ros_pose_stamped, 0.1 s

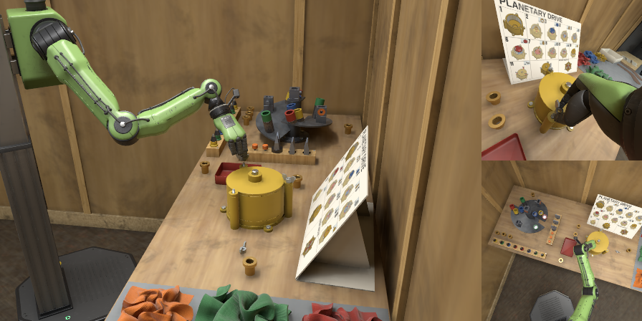R 525 -513 158, 20 -1 -98, -4 -100 0, 5, tips 15 32 125, 15 60 126, 7 44 66, -10 42 60. Base. Camera -62 -1700 782, 40 81 -44, 89 -45 -2
pose: {position: {x: 0.5253, y: -0.5131, z: 0.1584}, orientation: {x: 0.995, y: -0.019, z: 0.103, w: 0.002}}
gripper: {position: 0.0054}
thumb: {thumb_x: 0.0149, thumb_y: 0.0321, thumb_z: 0.1248}
index: {index_x: 0.0154, index_y: 0.0605, index_z: 0.1258}
middle: {middle_x: 0.0066, middle_y: 0.0444, middle_z: 0.0664}
ring: {ring_x: -0.0103, ring_y: 0.0420, ring_z: 0.0597}
base: {forward: 0.0000, left: 0.0000, turn_left: 0.000}

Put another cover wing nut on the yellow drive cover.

pose: {position: {x: 0.5308, y: -0.5127, z: 0.1502}, orientation: {x: 0.995, y: 0.000, z: 0.103, w: 0.000}}
gripper: {position: 0.0000}
thumb: {thumb_x: 0.0157, thumb_y: 0.0381, thumb_z: 0.1234}
index: {index_x: 0.0162, index_y: 0.0544, index_z: 0.1242}
middle: {middle_x: 0.0066, middle_y: 0.0444, middle_z: 0.0666}
ring: {ring_x: -0.0103, ring_y: 0.0419, ring_z: 0.0597}
